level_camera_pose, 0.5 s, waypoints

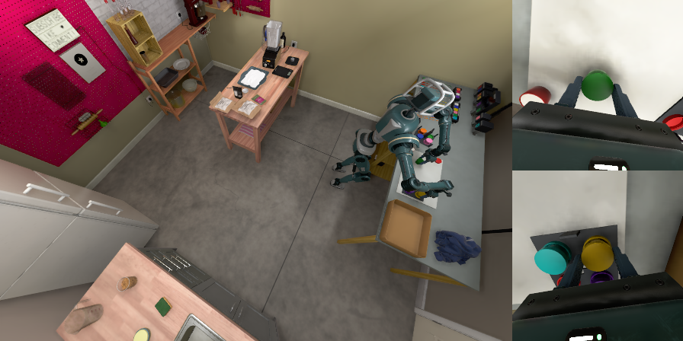R 1320 1425 413, 1 100 0, -39 0 -92, 54. L 1435 1428 723, -1 100 0, -31 -1 -95, 54. Base. Camera 1476, -4 91 42, 100 4 0
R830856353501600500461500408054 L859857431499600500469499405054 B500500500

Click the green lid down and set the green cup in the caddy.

R830857353501600500461500408069 L859863430499600500469499405044
